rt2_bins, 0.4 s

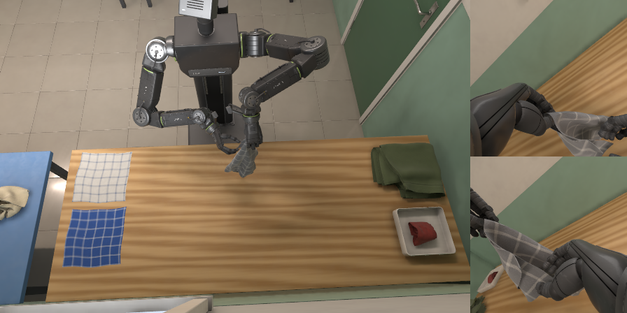R 466 97 1018, 20 94 -27, 95 -25 -17, 23, tips 13 22 105, 18 58 105, 3 58 105, -10 58 102, -24 59 92. L 511 142 1127, 0 0 -100, -100 -9 0, 0, tips 12 -40 102, 18 -48 105, 3 -47 104, -10 -44 102, -23 -45 91. Base. Camera 1011 50 2217, -38 3 -92, 7 100 0

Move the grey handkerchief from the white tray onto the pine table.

0 129 141 125 128 128 128 182 128 128 128 128 128 128 128 128 128 128 128 128 128 128 128 128 128 128 128 128 128 255 128 128 128 128 128 128 128 128 128 128 128 128 128 128 128 128 128 128
